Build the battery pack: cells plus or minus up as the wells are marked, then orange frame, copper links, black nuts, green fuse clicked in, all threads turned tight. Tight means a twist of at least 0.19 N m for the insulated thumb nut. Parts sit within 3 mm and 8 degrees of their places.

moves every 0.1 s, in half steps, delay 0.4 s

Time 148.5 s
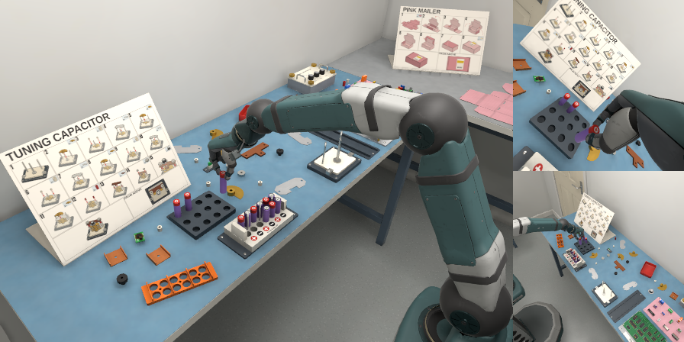C537 R485658455500600502423499564006t515532624i516561625m507544565e571577386

R577502457500504500500
R556502469
R534502483498502498500
R516502493
hold
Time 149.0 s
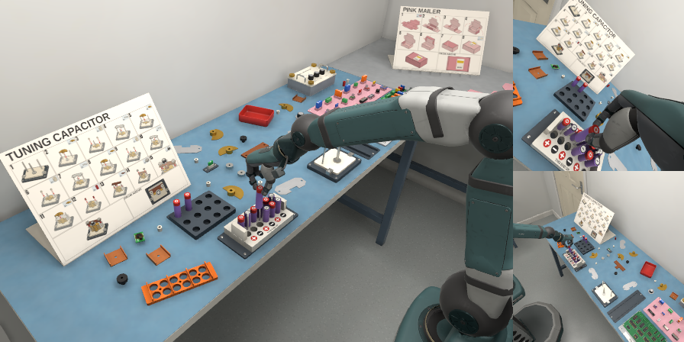C537 R509658442500600502426499567006t515532624i516561625m507545563e589568372

hold
hold
R490500508
R480500518
R469506528
R465516531
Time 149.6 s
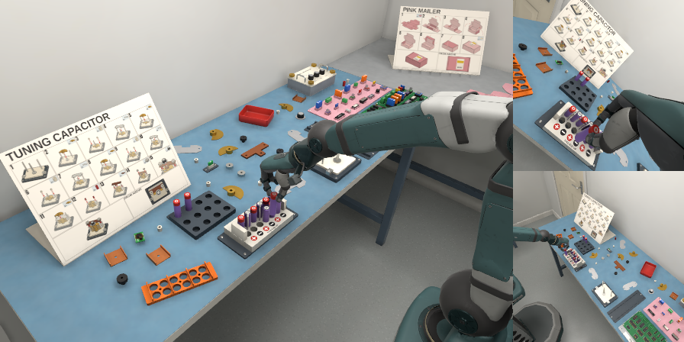C537 R515658438501600501426500568006t515532624i516561625m507545563e596567366

R473542523
R487566512500500500500
R497570505
R500558502
R500538500
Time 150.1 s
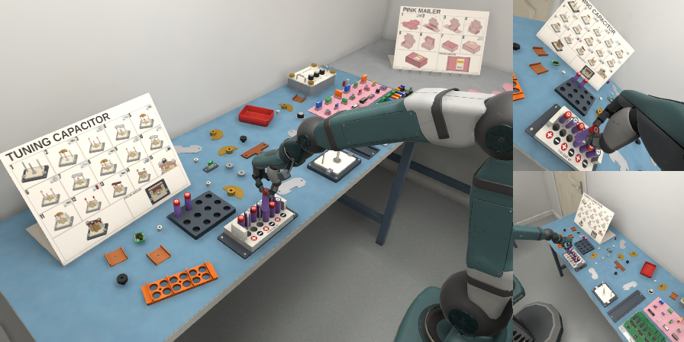C537 R510660443501600501426500568006t515532624i516561625m507545563e590568372

R500520500
R500506500
hold
hold
Rt500504499i500496499
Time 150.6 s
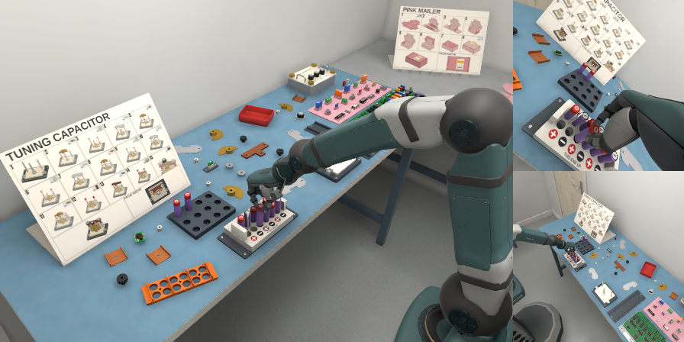C537 R508676445502600501426501568006t515532624i516561625m507545563e582571379

Rt500499500i500499500
Rt500498500i500502500
Rt500496500i500504500
Rt500497500i500504500
hold
Ri499503500
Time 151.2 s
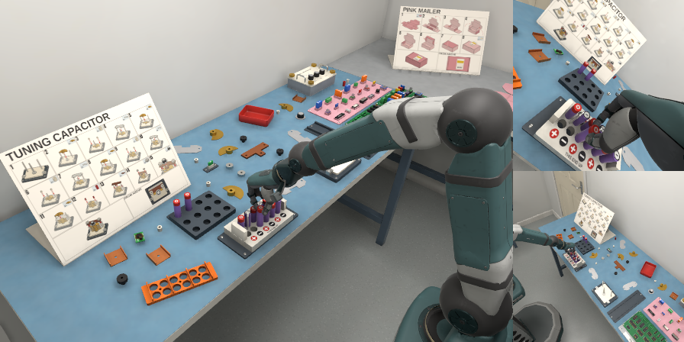C537 R508676445501600501426500568007t515531624i515561625m507545563e582571379

hold
R498496500i500502500
R496484501
R482476506500498500500m500499503
R461472512500496500500m500498507
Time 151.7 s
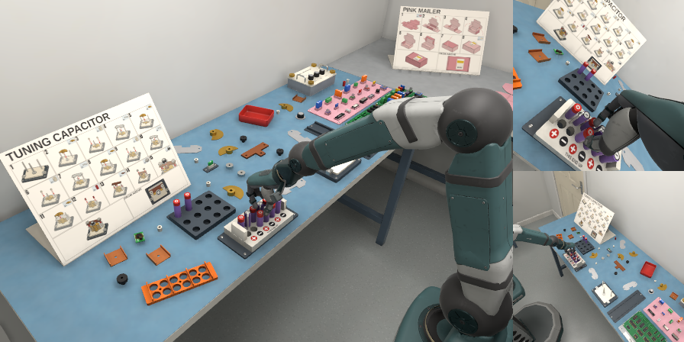C537 R508676445501600501426500568013t515527624i515565625m507545563e582571379

R436478521500496500500m500498507
R414488529500494502500m500499506
R399496532500492502500m499500505
R393500532500492502500m500500502
R393500532500494502500m500500502
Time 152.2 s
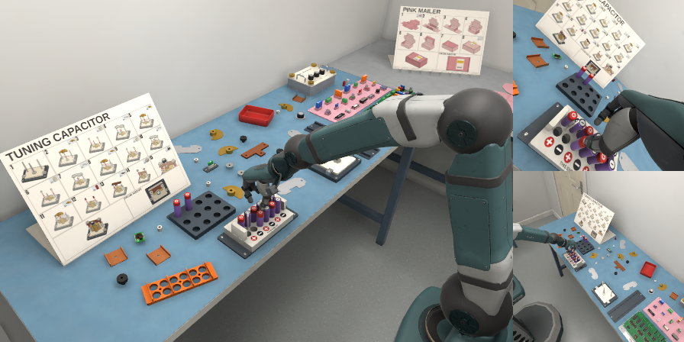C537 R503672446501600501425501566013t515527624i515567625m507544566e581571379

R395500533500494502500
R402506530
R415518525502496502500m500501501
R439532518
R465542509
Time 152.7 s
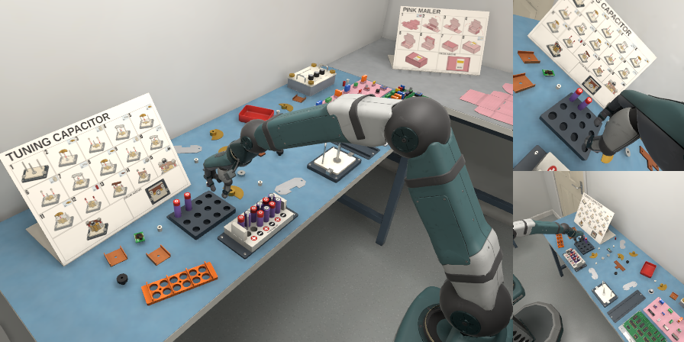C537 R477670455501600500421501562013t515527624i515567625m507543573e565582390

R485540503502500502500
R496528501
R500516500
hold
hold
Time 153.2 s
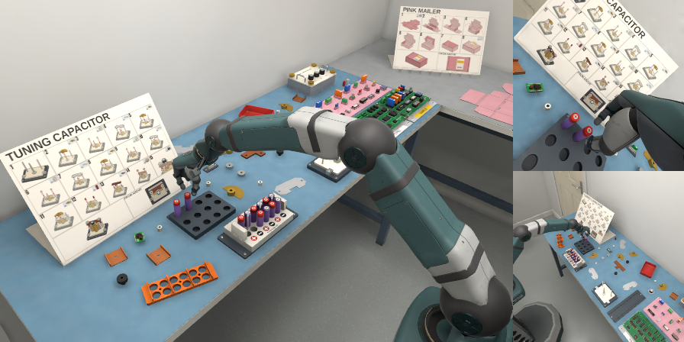C537 R458676461501600500419501559013t515527624i515567625m507544574e551596398

hold
Rt500505500i500496500
hold
Rt500505500i500496500
Rt500505500i500496500
Rt500505500i500496500
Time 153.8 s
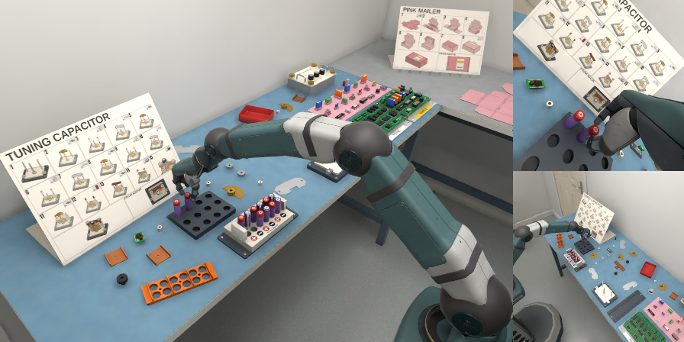C537 R457681461500600500419500559013t515527624i515567625m507544574e550597398

Rt500502499i500498499
Rt500503499i500496499m500500498
Rm500500497
R500488500t501506499i501495499m500500497
R500468500m500500497
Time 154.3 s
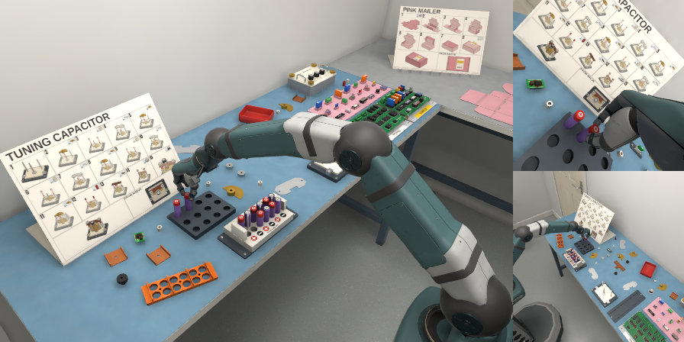C537 R457681461500600500419500559006t515532625i515563626m507544574e550597398

R500442500
R502416500t500505499m500500497
R518418504498506502500
R547442510495514503500
R574470516493522505500
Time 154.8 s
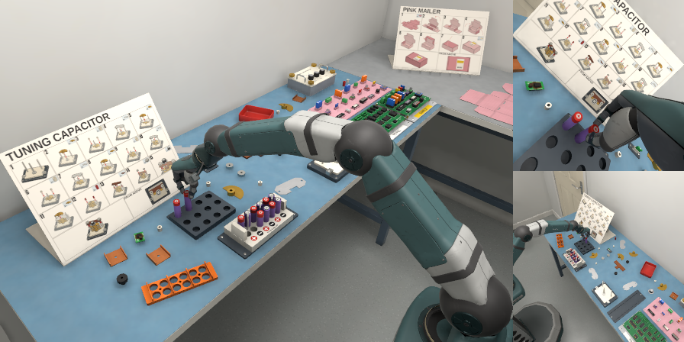C537 R457678461500600500419500559005t515533625i516562626m507544571e550596398

R594490518490528508500
R602500520490532510500
R606504521490534510500
R606506523492534509500
R604506522492532509500
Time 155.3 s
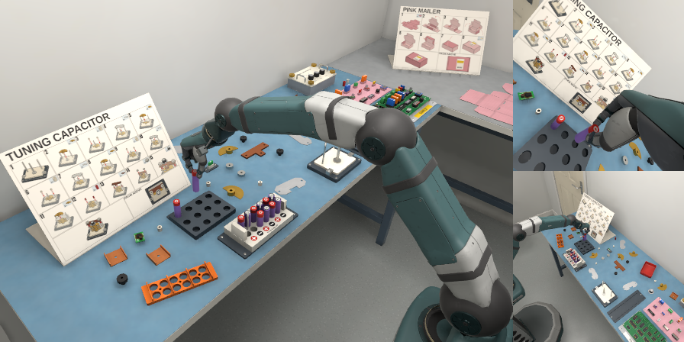C537 R466661463497600497425500567005t515533625i516562626m507544568e559587394

R604504522494532511500
R604504520494534511500
R604504520494534511500
R604504522496534511500
R602506522496532509500
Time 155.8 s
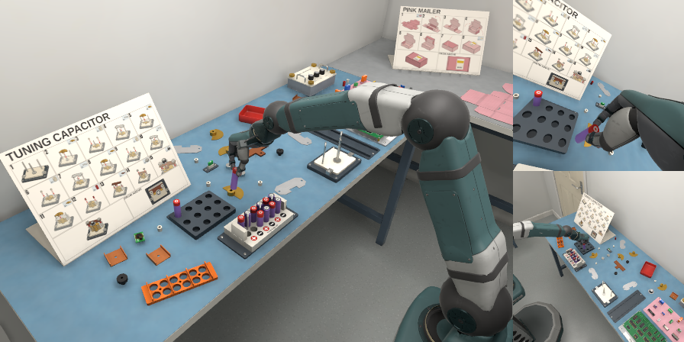C537 R494662468485599492449500586005t515533625i516562626m507544568e575577389

R600508519498532510500
R583522516498528510500
R555548510499518506500
R531570507500508502500
R515580505500502498500
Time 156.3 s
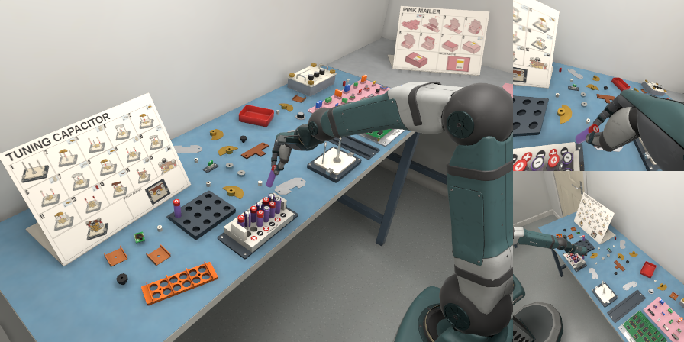C537 R518663472472596494476500597005t515533625i516562626m507544568e587571384

R513568507501496494500
R518542512501488486500
R523520515502482480500
R525512516505478477500
R521512515505474475500
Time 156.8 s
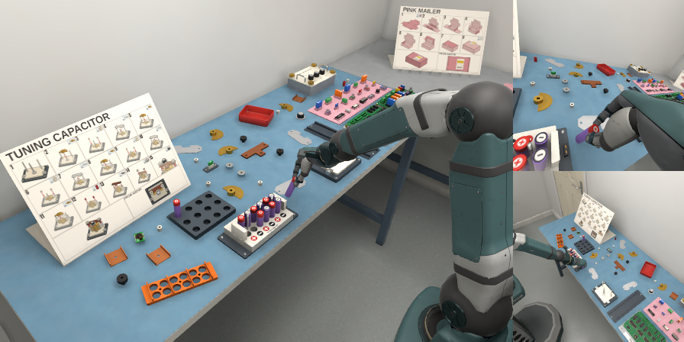C537 R533677475466594498494500600005t515533625i516562626m507544568e588572387

R519512514505472475500
R519514514507474477500
R518518510509474479500
R516522510508476481500
R516528510507482485500
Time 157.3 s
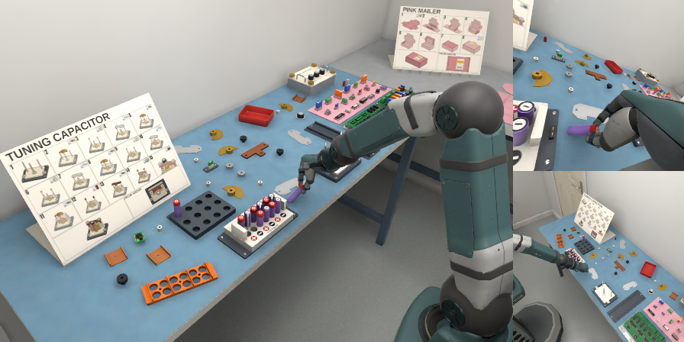C537 R539684478484599496476500597005t515533625i516562625m507544568e587575393

R514530509504488491500
R511526504503492495500
R505518503503496497500
hold
hold
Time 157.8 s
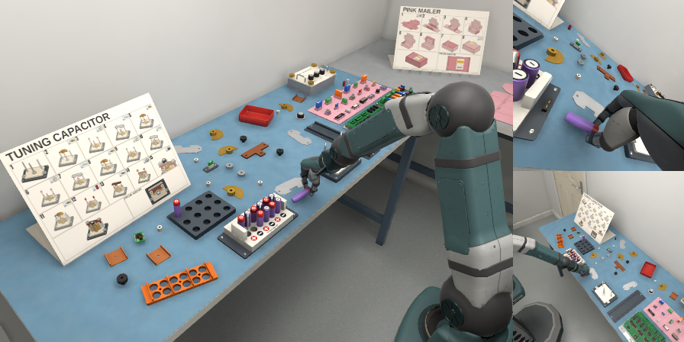C537 R545690481503600502455500589005t515533625i516562625m507544568e586577398

hold
Rt500503499i500498499
Rt500499500i500499500
Rt500498500i500502500
Rt500496500i500504500
Rt500492500i500507500m500500502
Rt500494500i499505500
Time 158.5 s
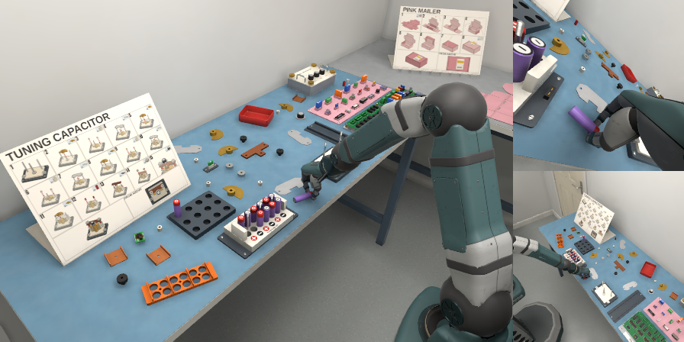C537 R546694482506600503452500588005t515533625i516562625m507544568e585579400

Rt500497500i499502500
Rm499500502
R495500497500498500500i500499500
R482498490500496500500m500500502
R467498483499496504500m500500502
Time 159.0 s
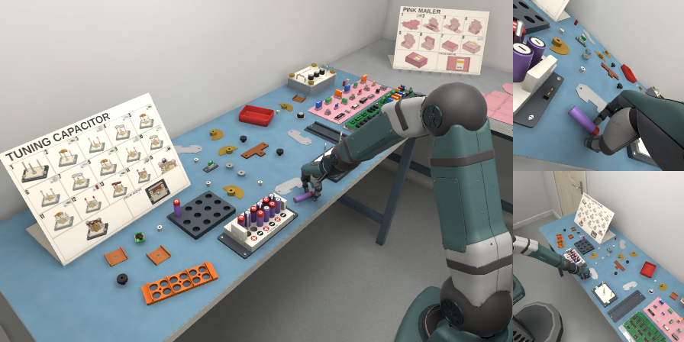C537 R546694482506600503452500588016t515526625i515568626m507544570e585579400

R453500473496500507500m500500502
R452502475496502507500m500500502
R467502483496502507500
R484502490
hold
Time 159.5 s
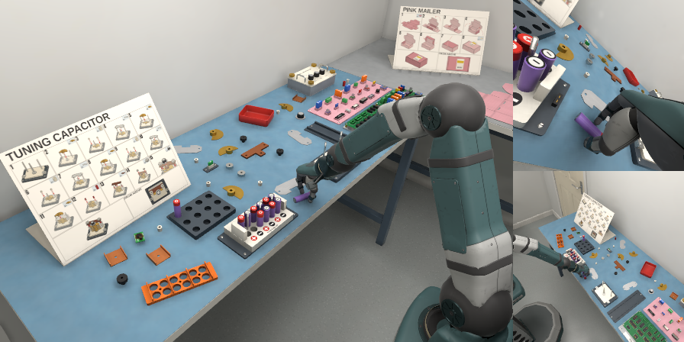C537 R541694480504600503450499587016t515525625i515568626m506544572e584579399

Rt500501499
R498502500
Rt501501499
hold
Rt500504500i500494500
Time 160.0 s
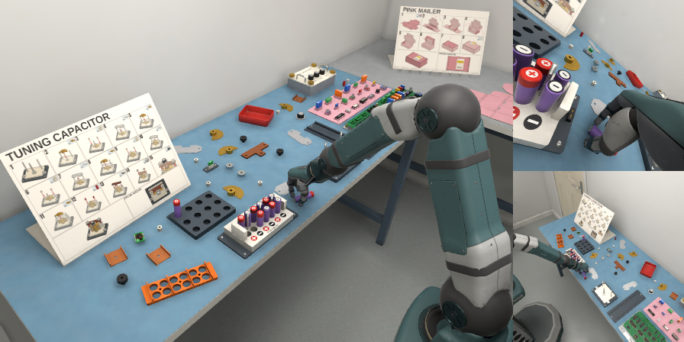C537 R535694476500600501451499587015t515525625i515568626m506544574e582579398

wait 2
Rt500503501i501494500
Rt500503501i501494500
Rt500504500i501493500
Rt500503499i500496499
Rm500500498
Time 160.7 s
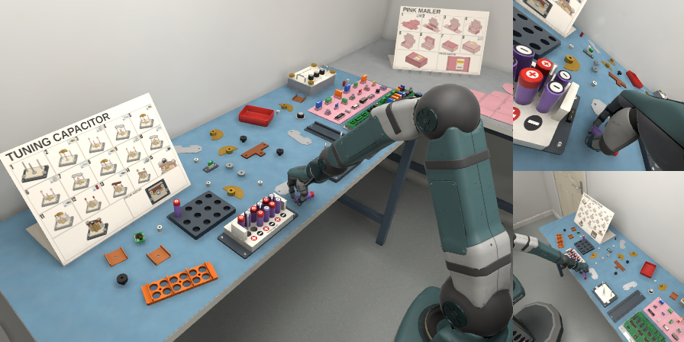C537 R535694476500600501451499587009t515530624i515563626m506544574e582579398

R502502500
R502494500500498498500m500500497
R504484501501494494500
R505470503504488491500
R509460506506484489500
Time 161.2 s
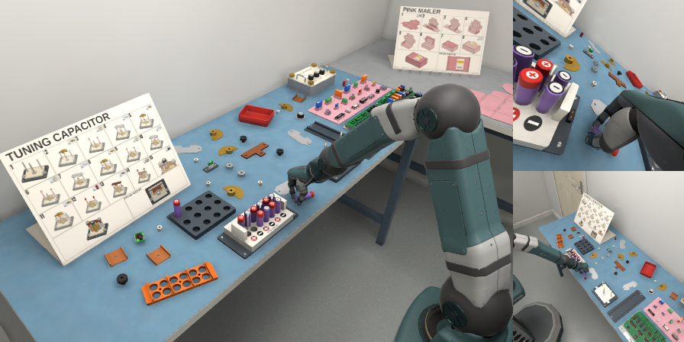C537 R535694476500600501451499587006t515531625i515560626m506544574e582579398

R514454509509480486500
R518456510512478484500
R517456508514476484500
R513456505514476484500
R510462502511482488500
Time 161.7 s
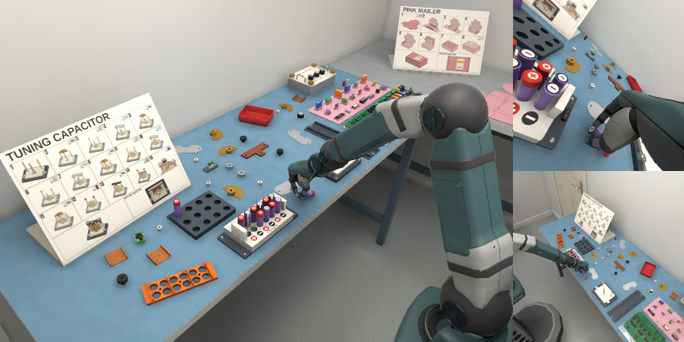C537 R536688477506600504444500583007t515530625i515560626m506544571e584577395

R503472503508488491500
R502486500
R500496500500498498500
hold
hold
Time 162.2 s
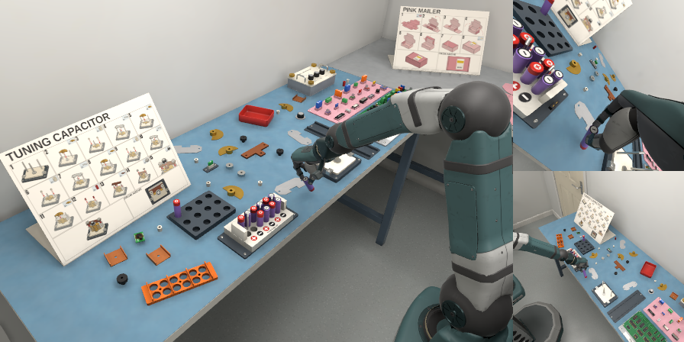C537 R540676479517597518428500570007t515530625i515560626m506544571e588573389

R500496500505494497500
R500492498510486492500
R499490496515480489500
R499490496519476488500
R499490496521474486500
